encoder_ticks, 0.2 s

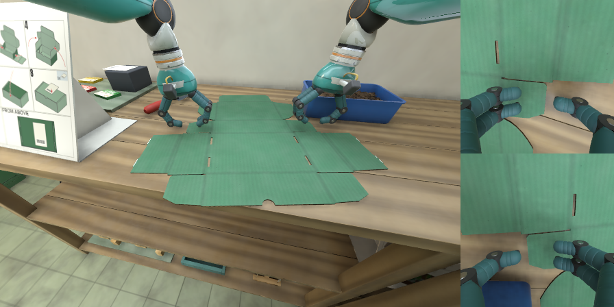R joints 80 38 -71 49 91 -76 -69, 601 -195 20, -2 13 -99, -8 99 13, 40, tips 0 -29 129, 12 28 130, -12 28 130. L joints 83 40 -81 65 93 -69 -44, 568 144 15, 0 -12 -99, -10 99 -12, 40, tips 0 29 130, 12 -28 131, -12 -28 131. Torso joints 477. Base. Head 4 40. Camera 192 6 239, 76 5 -65, 7 -100 0
2954,2476,1237,2610,3086,1181,1263,40,0,-29,129,12,28,130,-12,28,130,2989,2503,1127,2785,3106,1258,1548,40,0,29,130,12,-28,131,-12,-28,131,477,0,0,2048,2095,2507

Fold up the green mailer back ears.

2952,2468,1237,2597,3084,1185,1257,40,0,-30,129,12,28,130,-12,28,130,2987,2499,1127,2778,3106,1259,1544,40,0,29,129,12,-28,131,-12,-28,131,477,0,0,2048,2094,2506
